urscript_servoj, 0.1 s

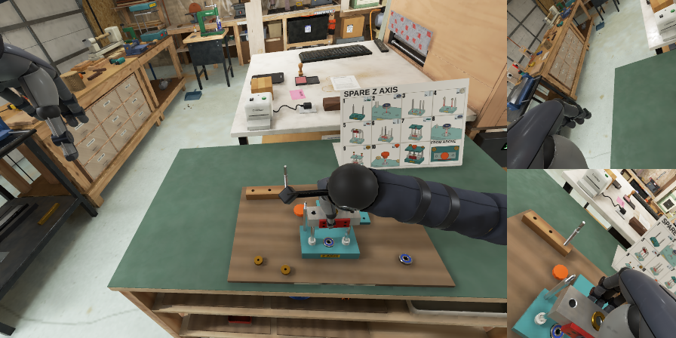R joints 24 29 -48 118 0 -106 74, 464 -170 171, -3 -4 -100, 88 -48 0, 40, tips 14 17 124, 20 73 125, 4 73 126, -13 73 122, -28 69 110. L joints 85 45 -56 102 62 -97 46, 584 221 497, 0 0 -100, -100 0 0, 96, tips 15 12 123, 21 -106 124, 4 -106 125, -13 -107 122, -28 -104 102. Torso joints 906. Base. Camera 188 97 646, 72 -26 -64, -44 -89 -13
servoj([0.4123, 0.4999, -0.8334, 2.0623, 0.0056, -1.8443, 1.2870]) # right
rq_move(148) # right
set_thumb([0.014, 0.017, 0.124]) # right
set_index([0.020, 0.073, 0.125]) # right
set_middle([0.004, 0.073, 0.126]) # right
set_ring([-0.013, 0.073, 0.122]) # right
set_little([-0.028, 0.069, 0.110]) # right
servoj([1.4786, 0.7900, -0.9782, 1.7791, 1.0900, -1.6854, 0.8084]) # left
rq_move(0) # left
set_thumb([0.015, 0.012, 0.123]) # left
set_index([0.021, -0.106, 0.124]) # left
set_middle([0.004, -0.106, 0.125]) # left
set_ring([-0.013, -0.107, 0.122]) # left
set_little([-0.028, -0.104, 0.102]) # left
set_torso([0.906])
set_base([0.000, 0.000, 0.0000])

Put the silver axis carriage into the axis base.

servoj([0.4067, 0.4982, -0.8374, 2.0577, -0.0007, -1.8390, 1.2898]) # right
rq_move(186) # right
set_thumb([0.014, 0.044, 0.118]) # right
set_index([0.021, 0.059, 0.122]) # right
set_middle([0.004, 0.064, 0.123]) # right
set_ring([-0.012, 0.068, 0.121]) # right
servoj([1.4783, 0.7914, -0.9776, 1.7814, 1.0905, -1.6857, 0.8092]) # left
set_base([0.000, 0.000, 0.0003])
